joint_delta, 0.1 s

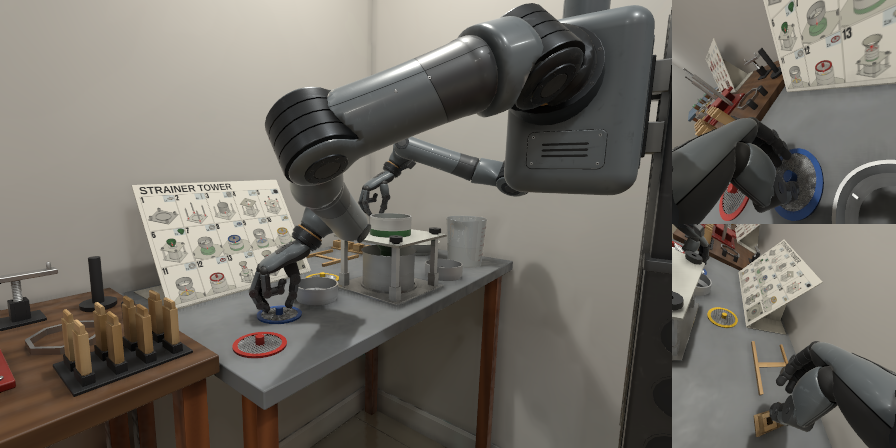R joints 29 46 -10 89 67 -77 -27, 636 -319 158, -1 -1 -100, 73 69 -2, 24, tips 17 27 124, 25 67 125, 6 66 124, -13 40 67. L joints 49 57 -82 110 30 -90 128, 531 235 27, -2 2 -100, -59 -81 0, 31, tips 17 -23 123, 26 -71 125, 6 -71 124, -13 -40 66. Torso joints 673. Base. Camera -35 775 312, 60 -79 -15, -80 -61 0

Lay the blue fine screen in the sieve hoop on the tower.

R500500500500500500500501t500500500i500501500m500501500r500500500 L497499499497497503501501t500501500i500500500m500500501r500500500 B500500500
